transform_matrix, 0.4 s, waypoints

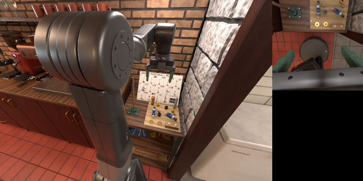R 348 -301 445, 8 -4 -100, -45 -89 0, 110. Base. Camera -86 -28 728, 77 -25 -58, -31 -95 0
matrix: 0.891 -0.446 0.080 0.348 -0.445 -0.895 -0.037 -0.301 0.088 -0.003 -0.996 0.445; gripper: 0.110
base: 0.000 0.000 0.000

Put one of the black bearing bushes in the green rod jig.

matrix: 0.842 -0.531 0.092 0.330 -0.528 -0.847 -0.059 -0.366 0.109 0.001 -0.994 0.443
